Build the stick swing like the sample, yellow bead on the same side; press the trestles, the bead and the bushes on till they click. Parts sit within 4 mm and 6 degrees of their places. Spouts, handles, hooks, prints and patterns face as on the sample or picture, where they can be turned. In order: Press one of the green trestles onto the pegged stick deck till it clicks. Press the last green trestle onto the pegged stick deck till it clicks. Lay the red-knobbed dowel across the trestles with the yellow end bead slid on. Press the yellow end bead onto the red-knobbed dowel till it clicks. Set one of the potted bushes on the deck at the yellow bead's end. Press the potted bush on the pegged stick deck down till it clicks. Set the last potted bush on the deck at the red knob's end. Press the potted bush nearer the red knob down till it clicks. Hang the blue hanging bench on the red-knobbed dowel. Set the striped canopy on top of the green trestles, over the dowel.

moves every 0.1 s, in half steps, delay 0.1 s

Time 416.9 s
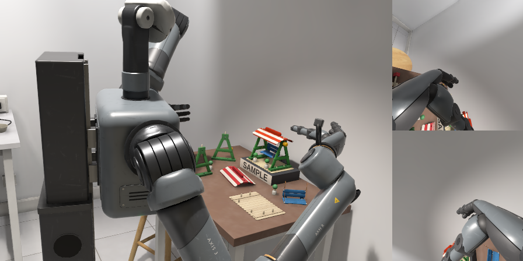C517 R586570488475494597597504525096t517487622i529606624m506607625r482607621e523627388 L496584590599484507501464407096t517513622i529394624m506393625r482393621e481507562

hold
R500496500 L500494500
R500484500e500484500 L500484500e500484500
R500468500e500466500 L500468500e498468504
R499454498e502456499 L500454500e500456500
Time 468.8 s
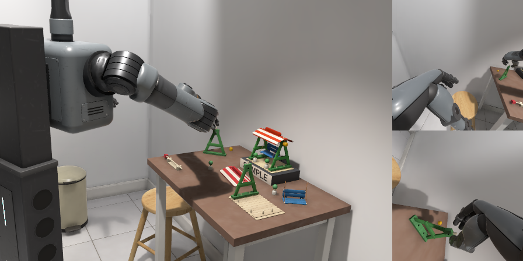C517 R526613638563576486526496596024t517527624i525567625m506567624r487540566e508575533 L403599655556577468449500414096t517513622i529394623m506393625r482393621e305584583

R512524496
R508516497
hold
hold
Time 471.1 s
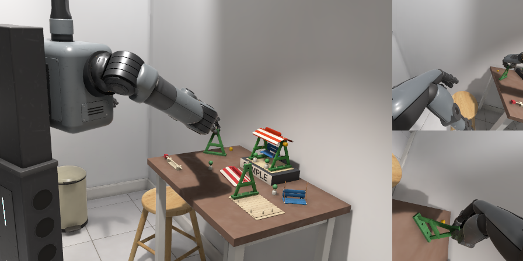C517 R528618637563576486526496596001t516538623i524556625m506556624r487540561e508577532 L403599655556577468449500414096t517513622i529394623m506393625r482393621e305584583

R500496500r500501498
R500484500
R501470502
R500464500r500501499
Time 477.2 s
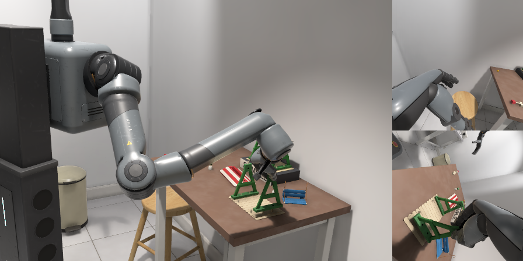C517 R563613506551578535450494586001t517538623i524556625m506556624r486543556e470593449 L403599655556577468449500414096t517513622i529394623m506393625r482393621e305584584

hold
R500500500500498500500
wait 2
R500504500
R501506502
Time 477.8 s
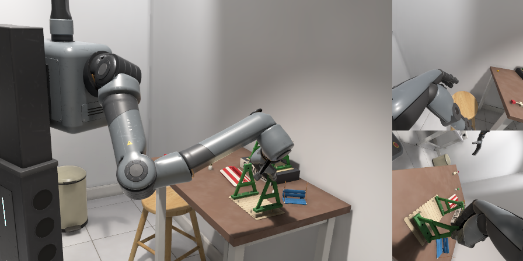C517 R563613506551578535449494586001t517538623i524556625m506556624r486543556e470593449 L403599655556577468449500414096t517513622i529394623m506393625r482393621e305584584

R501508502
R500506500
R499506498
R499506498
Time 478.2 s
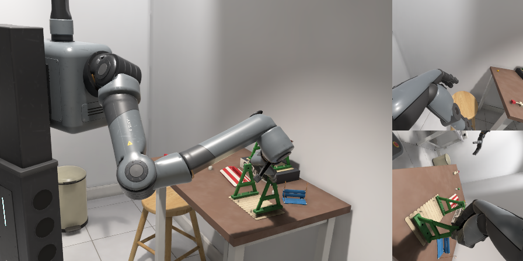C517 R564615507551578536449494586001t517538623i524556625m506556624r486543556e470593449 L403599655556577468449500414096t517513622i529394623m506393625r482393621e305584584

R500504500
hold
hold
hold
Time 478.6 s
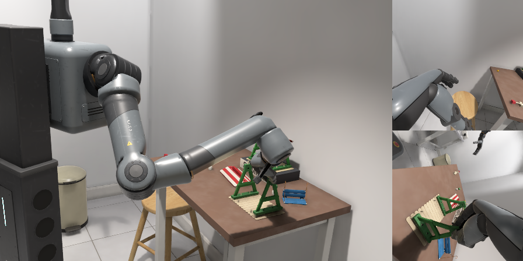C517 R564616507551578536449494586001t517538623i524556625m506556624r486543556e470593449 L403599655556577468449500414096t517513622i529394623m506393625r482393621e305584584

R500508500t507534482i498477489
R500518500
R500522500
R499526498
R500534497
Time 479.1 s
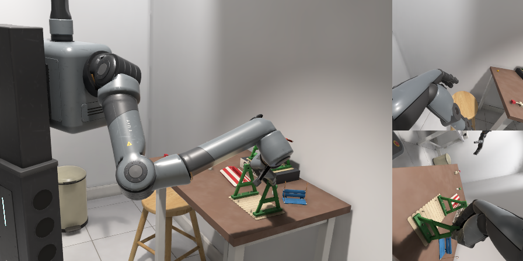C517 R563617507551578536449494586001t517538623i524555625m506556624r486543556e470594450 L403599655556576468449500414096t517513622i529394623m506393625r482393621e305584584

R503540498t506535481i498480490
R503538498
R503538498
hold
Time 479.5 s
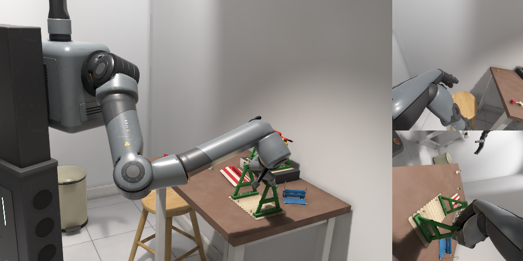C517 R563618507553577536449494586001t515538623i524555625m506555623r486543556e469594450 L402599655556576468449501414096t517513622i529394623m506393625r482393621e305584583

hold
R503528498
R503518498
R503508498
R503500498
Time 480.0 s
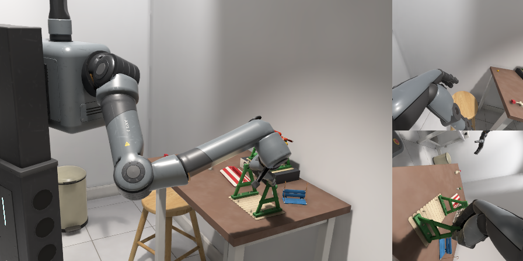C517 R563618507552577536449494586001t515538623i524555625m506555623r486543556e469594450 L402599655556576468449501414096t517513622i529394623m506393625r482393621e305584583

R502498499
R502496499
R500496500
R500496500
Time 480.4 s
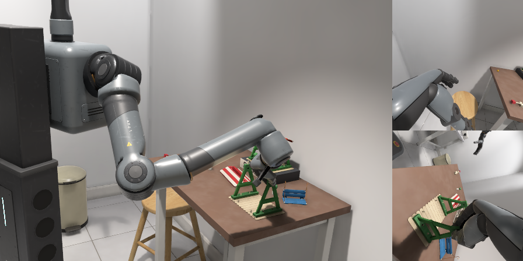C517 R563617506551578536449494586001t516537623i524555625m506556624r486543556e470594450 L403599655556577468449500414096t517513622i529394623m506393625r482393621e305584584

hold
hold
hold
R500502497502502499500t502519493i499490496m500491496
R500504497503504500500t499500500i500499500m500499500
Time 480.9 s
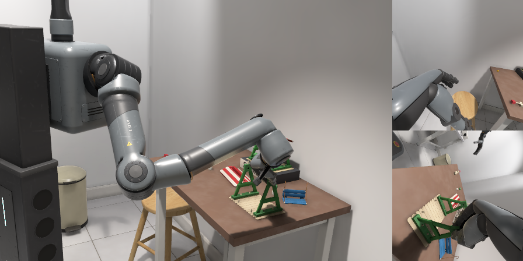C517 R563617506551578536449494586001t516538623i524555625m506556624r486543556e470594450 L403599655556577468449500414096t517513622i529394623m506393625r482393621e305584584

Rt500499500i500501500m500501500
Rt500499500i500501500m500502500
Rt500499499i500502499m500502499
R499498498t500498499i500503499m500502499
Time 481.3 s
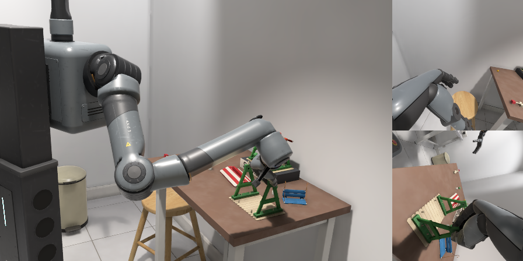C517 R564617506552578536451493587006t516535624i524557625m506557624r486543556e469594450 L403599655556577468449500414096t517513622i529394623m506393625r482393621e305584584

R495488497t500492500i501509500m500508500r500498504
R489474493i501509501m500508501r500497506
R484462490t501495501r500498507
R483454488i500502500r500499506
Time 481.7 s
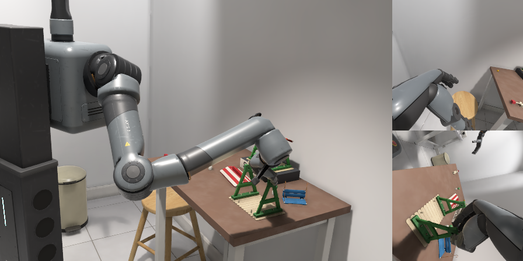C517 R562615505552578536451493587020t516528623i525565625m506564624r487541560e468594449 L403599655556577468449500414096t517513622i529394623m506393625r482393621e305584584

R484460490m500501500r500500504
R488470492
R495484497r500500501
Rr500500501
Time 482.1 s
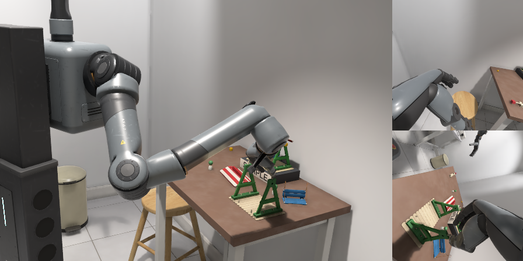C517 R559606503552578536451493587023t517527624i525567625m506567624r487540566e467592446 L403599655556577468449500414096t517513622i529394623m506393625r482393621e305584584

hold
R500500500
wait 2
Rt500499500i500502500
Rt500491501i501512502m500493496
Rt499477501i502525502m500482479
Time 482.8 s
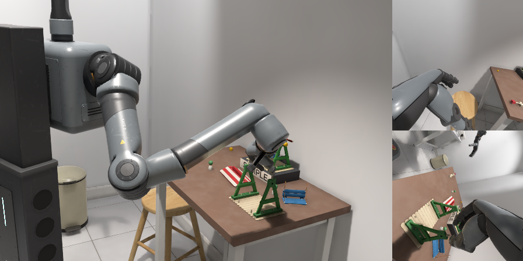C517 R559606503551578536451493587024t517527624i525567625m506567624r487540567e467592446 L403599655556577468449500414096t517513622i529394623m506393625r482393621e305584584

Rt500468499i503532499m500480464
Rt500471497i502525497m500488462
Rt500482497m500495474
Rt500491498m500499489
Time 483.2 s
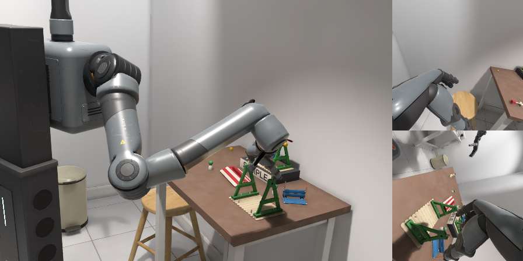C517 R559606503551578536451493587061t517496624i529601625m506545588r487540567e467592446 L403599655556577468449500414096t517513622i529394623m506393625r482393621e305584584

Rm500499495
hold
Lm500501500
Lm500515500r501508501
Lm500547486r503537497
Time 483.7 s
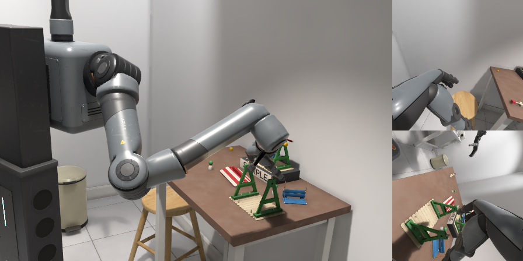C517 R559606503551578536451493587071t516487622i529604624m506544575r487540567e467592446 L403599655556577468449500414096t517513622i529394623m506393625r482393621e305584584

Li500501500m500554466r505562472
Lm500540455r504553453
Lm500517466r501525453
hold
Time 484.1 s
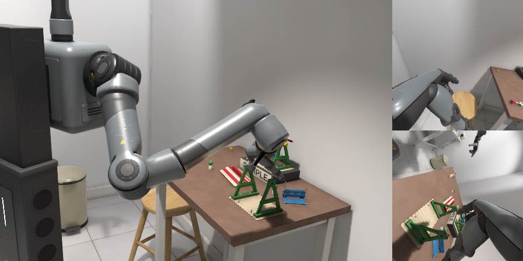C517 R559606503551578536451493587071t516487622i529604624m506544575r487540567e467592446 L403599655556577468449500414073t517513622i529395624m506451592r487455594e305584584

hold
Lr500500497
R500496510499500498500t500505502i499494501 L508504497t500495502i499510502
R500488526496502498500t500511502i499489501 L523510490t500489502i498516502
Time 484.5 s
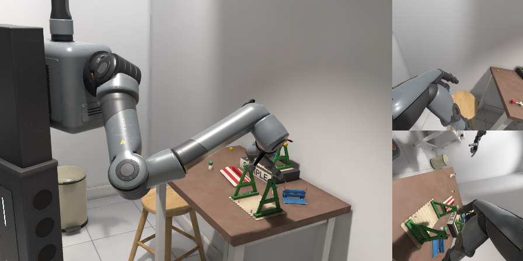C517 R559606503551578536451493587071t516487622i529604624m506544575r487540567e467592446 L403599655556577468449500414071t517513622i529395624m506456575r487460568e305584584

R500480551489504496500t500511501i499490500 L545518479498504501500i499515501
R498474578479508493500t500510500i499492498 L566526470497506502500t500490500i499511499
R496474598474510493500t500509496i499492492 L581532466495508504500t500489500i499510500
R494480607474510493500t500512489i499488486 L585534463495508504500t500489500i499512500
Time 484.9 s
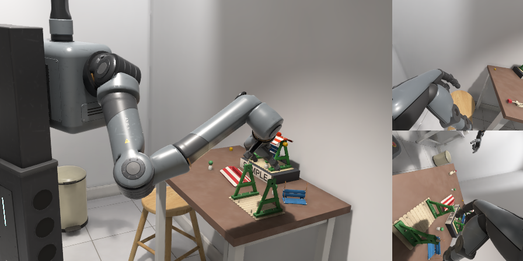C517 R559602513555579527453502588052t517499623i528591625m506544575r487540567e471590446 L412602651554577465447499415050t517501624i527413625m506456575r487460567e308586587

R492488609475508494500t500513485i499489486 L585534463495508504500t500489500i499512500
R491494607478508495500t500511488i499490491 L586534460495508504500t500490500i499512500
R489502606481508495500t500510494i499490497 L586536460495508504500t500491500i500505500
R488508607483506495500t500505498i500500499 L587536461495510504500t500492500i500505500
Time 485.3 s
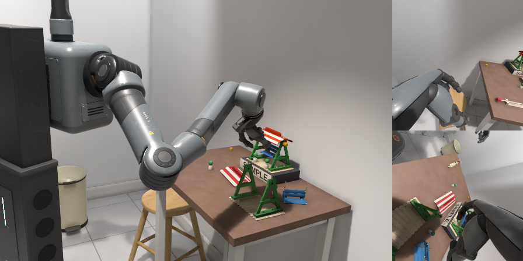C517 R557599536560580508460521589028t517515609i527576610m506544575r487540567e486585451 L430610643549577459442494419029t517487624i526428625m506456575r487460567e317591594

R488512607486504496500t501503499i500498499m500500499r500500499 L587536461495510504500t500491500
R488516604489502496500t501500500i500497500m500501500r500500501e561496574 L584536461495508504500t500500499i500504499
R485522604490500497500t500502500m500500501r500500501 L586538460497508502500t500496499i499507498m500500498r500500498
R485524604494500499500i500500501m500500501r500500501 L584538461498508504500t500496500i500499500m500500499r500500499
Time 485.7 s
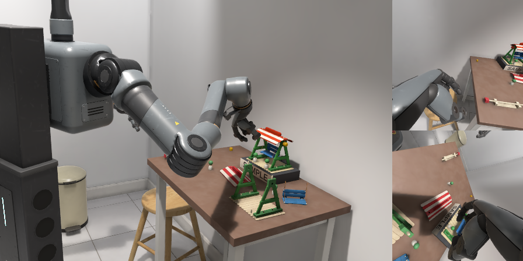C517 R555601558563578496465533588020t518521607i526571608m506544575r487540566e501582464 L449618634544576452436489424018t517479624i525433625m506456575r487460567e331597600

R487526602497498500500t500503499i500498499m500500499r500500499 L581540461497508505500t500496500i500501500
R486530601499496498500t500501500i500499500m500500499r500500499 L577542462495508504500t500492499i499505499m500500498r500500498
R484534599502496499500i500498500 L561540467497506502500t500499500i500499500m500500501r500500501
R484534599504494499500t500503500i500496499m500500498r500500498 L538532477i501496501
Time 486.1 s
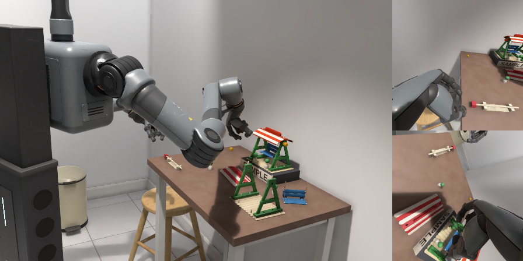C517 R552607580564576493465537586016t517523607i526568608m506544575r487540567e509583482 L467627626538576447432484428011t517474623i525437624m506456574r487460565e347601603

R484534599507492499500t500501500i500501500m500500501r500500501 L517522486500502500500
R483536598510492500500m500500501r500500501
R485538596511490501500 L502502499
R488540597514488502500
